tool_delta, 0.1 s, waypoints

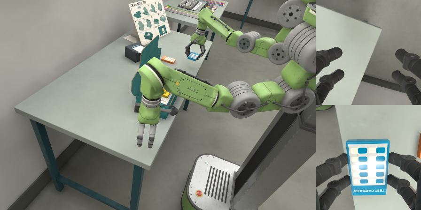R 322 613 1255, -1 100 1, -91 -1 42, 51, tips 19 -33 146, 18 34 146, -18 34 147, -18 -34 146. L 35 566 496, 0 100 0, -6 0 -100, 74, tips 18 45 146, 18 -45 146, -18 -45 147, -18 45 147. Base. Camera 1506, 9 65 76, 99 -13 0

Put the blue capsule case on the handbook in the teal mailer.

R522505482501500490486t500510498i500486497m500487497r500514497 L500501500500500501499t500500500i500500500m500500500r500500500 B501500500
